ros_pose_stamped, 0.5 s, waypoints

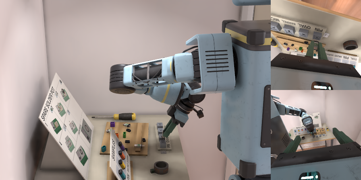R 278 -126 351, 20 97 -10, 98 -19 7, 110. L 282 300 69, 7 50 -87, -99 14 0, 14. Base. Camera -1276 701 955, 90 -16 -40, -17 -99 1
right_pose: {position: {x: 0.2778, y: -0.1258, z: 0.3511}, orientation: {x: -0.559, y: -0.489, z: -0.532, w: 0.406}}
right_gripper: {position: 0.1100}
left_pose: {position: {x: 0.2824, y: 0.2996, z: 0.0694}, orientation: {x: -0.632, y: 0.730, z: 0.169, w: 0.196}}
left_gripper: {position: 0.0142}
base: {forward: 0.0000, left: 0.0000, turn_left: 0.000}

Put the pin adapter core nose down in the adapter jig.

left_pose: {position: {x: 0.2814, y: 0.2997, z: 0.0547}, orientation: {x: -0.631, y: 0.730, z: 0.173, w: 0.196}}
left_gripper: {position: 0.0074}
base: {forward: 0.0000, left: -0.0001, turn_left: 0.000}
